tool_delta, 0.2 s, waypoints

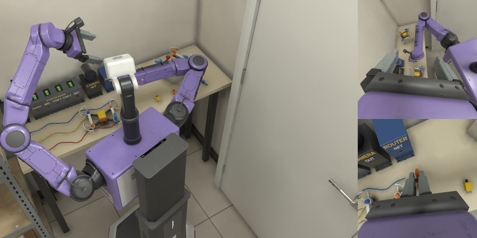R -249 1228 1275, -20 79 58, 95 0 33, 13. L -291 806 1043, 59 63 51, 35 37 -86, 94. Base. Camera 1318, 1 75 66, 100 -2 0

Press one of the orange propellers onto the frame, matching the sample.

R477437478492500510487 L499500499500500500500 B500500500
